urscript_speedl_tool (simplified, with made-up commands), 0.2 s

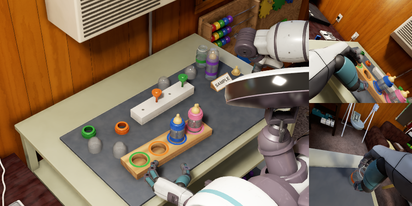R 452 1188 1495, 1 100 0, 98 -1 20, 49, tips 22 22 153, 30 91 154, 6 93 154. L 58 1176 1041, 4 22 97, 100 -1 -4, 69, tips 21 -13 153, 29 -102 155, 6 -102 155. Base. Camera 1269, 1 66 76, 100 -1 0

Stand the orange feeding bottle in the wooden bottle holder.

right: speedl(in_tool([0.000, 0.000, 0.000, 0.00, 0.00, 0.00]), a=5)
right: rq_move(165)
right: set_thumb([0.000, 0.011, 0.000])
right: set_index([0.000, -0.012, 0.000])
right: set_middle([0.001, -0.016, 0.000])
left: speedl(in_tool([0.000, 0.000, 0.000, 0.00, 0.00, 0.00]), a=5)
left: rq_move(106)
left: set_thumb([0.000, 0.000, 0.000])
left: set_index([0.000, 0.000, 0.000])
left: set_middle([0.000, 0.000, 0.000])
set_base([0.000, 0.000, 0.00])
